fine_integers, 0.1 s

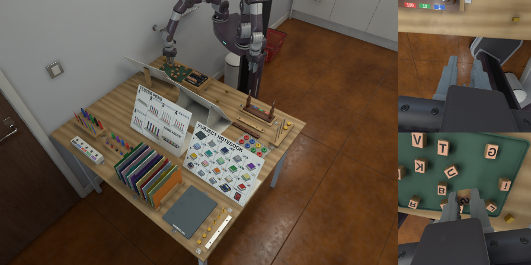R 515 -112 79, 2 1 -100, 82 -58 1, 19. L 138 430 269, -1 0 -100, 35 -94 -1, 23. Base. Camera 1013 1646 1420, -24 -59 -77, -91 41 -3
51467,-11183,7864,27898,14424,281,1912,13814,43031,26916,-30879,-5509,204,2315,0,0,0

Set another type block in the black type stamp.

49572,-6771,9797,25983,17639,617,1312,13796,43074,26906,-30889,-5509,190,2315,4,-5,0
